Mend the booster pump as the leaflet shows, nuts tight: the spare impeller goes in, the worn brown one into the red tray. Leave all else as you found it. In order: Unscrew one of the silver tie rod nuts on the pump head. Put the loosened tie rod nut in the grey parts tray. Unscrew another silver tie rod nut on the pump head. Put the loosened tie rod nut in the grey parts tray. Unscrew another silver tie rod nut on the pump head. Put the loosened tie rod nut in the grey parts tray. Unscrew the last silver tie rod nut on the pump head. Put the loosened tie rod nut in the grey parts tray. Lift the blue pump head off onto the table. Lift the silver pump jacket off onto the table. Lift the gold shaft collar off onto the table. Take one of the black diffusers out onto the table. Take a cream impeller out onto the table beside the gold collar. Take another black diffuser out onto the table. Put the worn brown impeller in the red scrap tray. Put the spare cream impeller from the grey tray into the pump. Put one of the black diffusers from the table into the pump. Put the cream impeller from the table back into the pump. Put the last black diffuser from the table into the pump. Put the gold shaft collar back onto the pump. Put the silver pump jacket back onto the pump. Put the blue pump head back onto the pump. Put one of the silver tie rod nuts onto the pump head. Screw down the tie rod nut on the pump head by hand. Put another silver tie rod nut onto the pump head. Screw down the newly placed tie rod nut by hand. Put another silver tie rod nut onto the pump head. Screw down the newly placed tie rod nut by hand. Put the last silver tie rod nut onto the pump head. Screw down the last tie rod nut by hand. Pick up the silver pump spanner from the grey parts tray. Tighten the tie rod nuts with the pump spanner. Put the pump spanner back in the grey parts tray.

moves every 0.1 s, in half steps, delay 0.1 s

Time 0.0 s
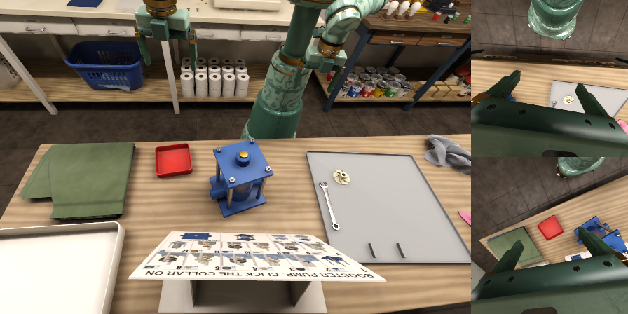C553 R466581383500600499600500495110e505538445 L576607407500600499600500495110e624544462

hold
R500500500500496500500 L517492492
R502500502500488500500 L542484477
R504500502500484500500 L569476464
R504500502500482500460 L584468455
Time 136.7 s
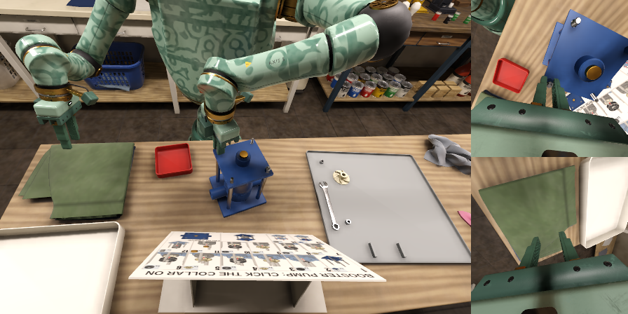C553 R400620342494593465513466407038e383608420 L501615343500600500567500426012e568534352

L498498500500390500500
L498498500500392500500
L500498500500398498500
L500494500498436500500
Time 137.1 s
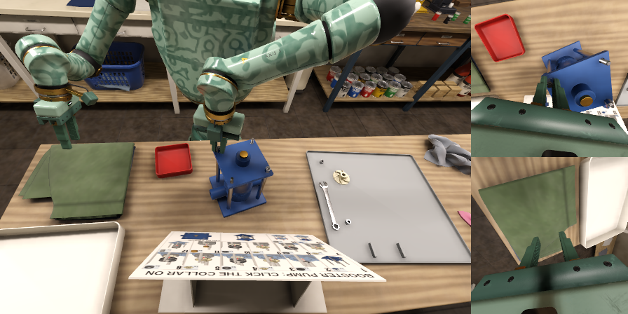C553 R399620342494593465513466407038e383608420 L501615343501600500600499501012e564527353

L500490500498476500500
hold
hold
hold
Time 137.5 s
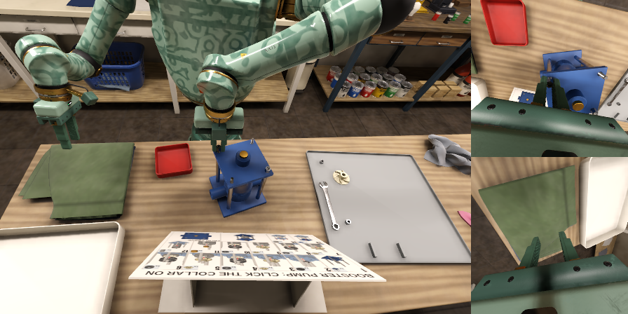C553 R399620342494593465513466407038e383608420 L501614342500600500600500505012e564525353

hold
L508468499500504500500
L522442498500508500500
L557450490500522500500
L591476486502536500500
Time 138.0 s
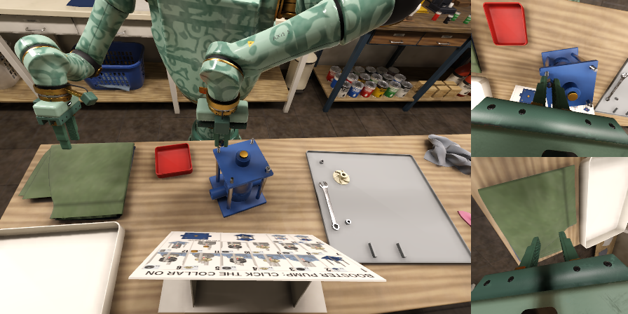C553 R399620342494593465513466407038e383608420 L506606341500600499600500497012e571522356

L609494484502542500500
L613500482500544500500
L611504482500546498500
L609508484500546498500
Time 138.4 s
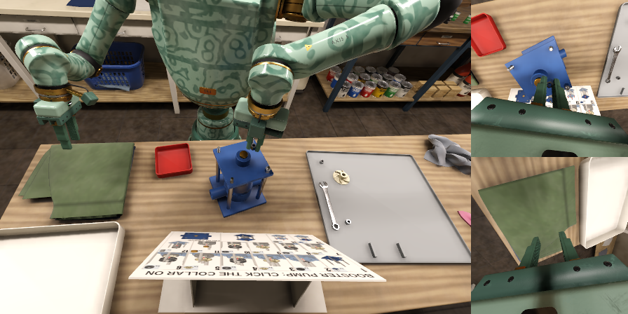C553 R400620342494593465513466407038e383608420 L529605337499600500594501466012e593527364

L609512484500544498500
L611514482500544498500
L611514482500544498500
L611516482502544498500
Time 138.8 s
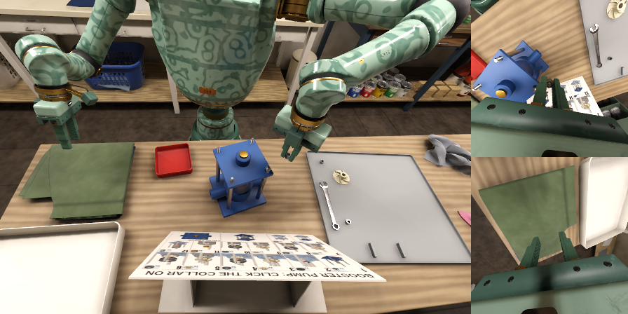C553 R400620342494593465513466407038e383608420 L552608334500600500578500438012e608535376

L611516482500544498500
L611516482500544500500
L609524484500544500500
L603536485500542498500
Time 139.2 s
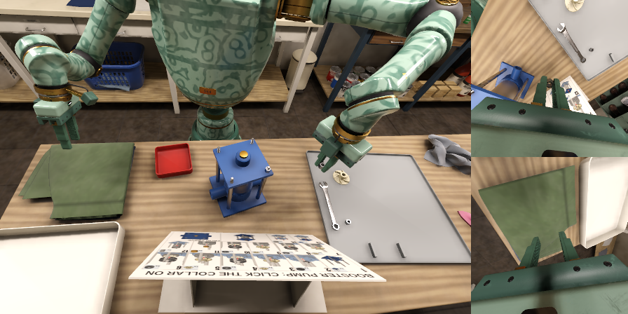C553 R400620342494593465513466407038e383608420 L575612330499600501555501416012e617542387

L589556486500536498500e515520523
L577574488500530498500e505520508
L565586489498526498500e500524498
L559594491498524500500
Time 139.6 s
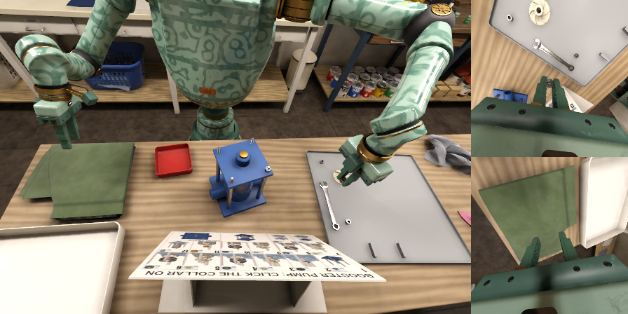C553 R399620342494593465513466407038e383608420 L591626327500600501534501406012e618547389

L557596492498522500500
L555596492498522500500
L549594493498522498500
L544592493498518498500
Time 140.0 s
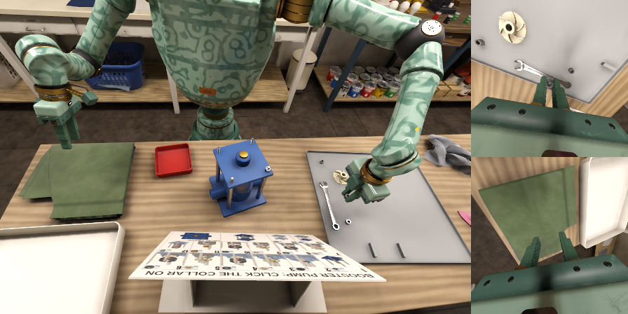C553 R400620342494593465513466407038e383608420 L603646325500600501518501402012e616554385

L532578495498512498500
L516558498498506500500
L504532500
L500512500498500500514
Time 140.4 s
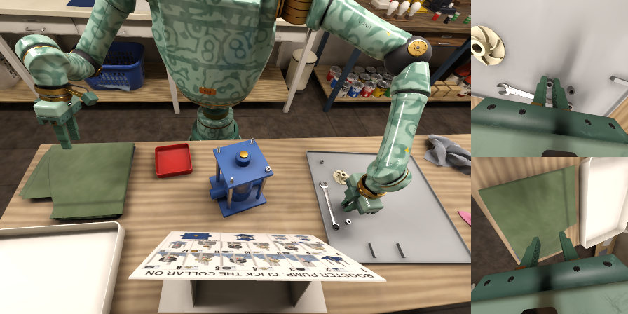C553 R400620342494593465513466407038e383608420 L607659324500600501512501401012e613561382

L498504498498500500512
L500506500500500500500
hold
L500504502
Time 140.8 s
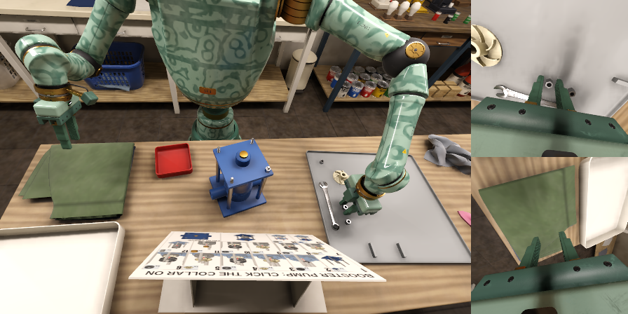C553 R399620342494593465513466407038e383608420 L607660324500600500512500401024e613561381

hold
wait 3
L494468501502504500500e507478505
L486428502502512500500e518460518
L474402501500524500500e523454528
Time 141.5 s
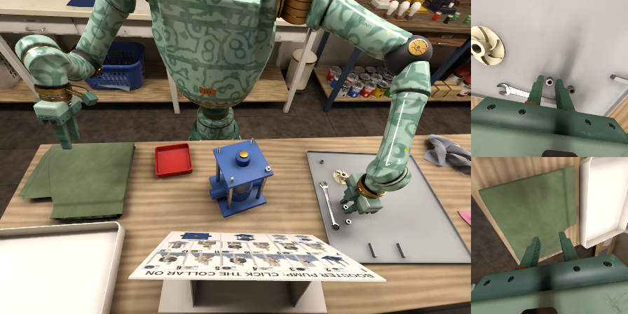C553 R400620342494593465513466407038e383608420 L606653324500600500508500400024e615557383

L462396504500534500500
L456394503500540500500
L454396503502542500500
L452396501502544500500
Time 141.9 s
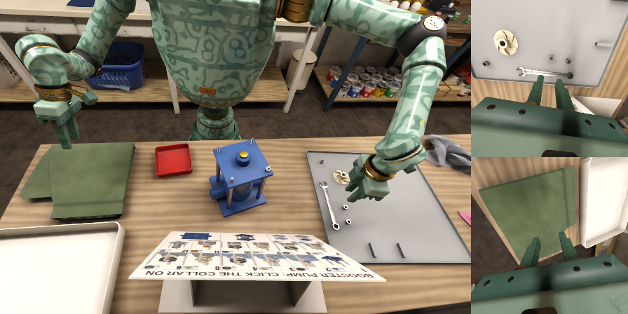C553 R400620342494593465513466407038e384608420 L598631325500600499481499402024e619550389

L446398502502548502500
L432414503502562502500
L414434505502578500500
L402458505502588500500e478478462
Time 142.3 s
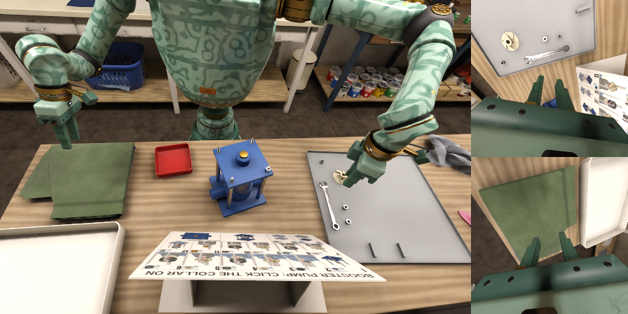C553 R400620342494593465513466407038e384608420 L584613325500600500441500420024e618546388

L398476505502594500500
L396486507502596502500
L396490507500596502500
L396490507500594502500
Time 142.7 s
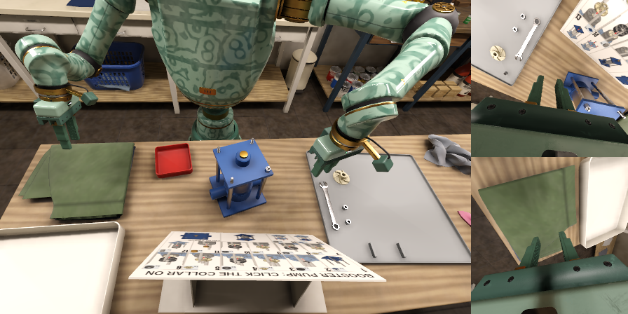C553 R400620342494593465513466407038e383608420 L562610327501600500403501477024e611543378

L398490507500594502500
L400490505500592502500e450494449
L408492506500586502500
L428492506500566502500
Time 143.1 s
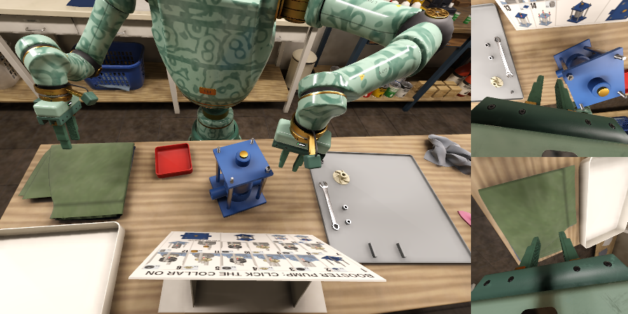C553 R399620342494593465513466407038e383608420 L541608328501600500409501542024e601542367

L450494505500544502500
L476496503500522500500
L492498501500508500500
L500500500
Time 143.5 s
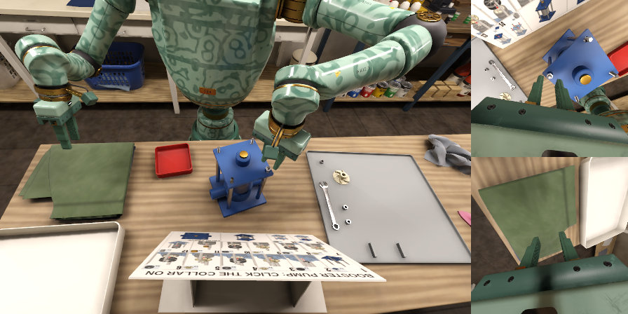C553 R399620342494593465513466407038e383608420 L534607329501600500420501560024e596543364

hold
hold
hold
hold
L500514500
